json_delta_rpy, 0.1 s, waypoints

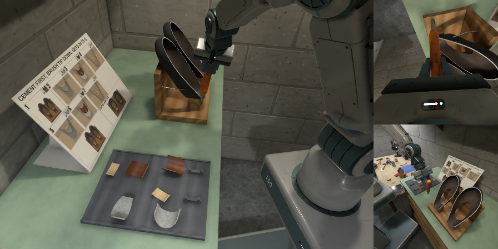R 270 -415 239, -6 -50 -86, 94 -33 12, 25. Camera 501 311 665, -17 -73 -66, -98 19 4

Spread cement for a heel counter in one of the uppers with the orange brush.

{"arm": {"position": {"x": -23.0, "y": -65.8, "z": 15.8}, "rotation": {"roll": -15.0, "pitch": 3.1, "yaw": -1.5}, "grip": 0.00}}
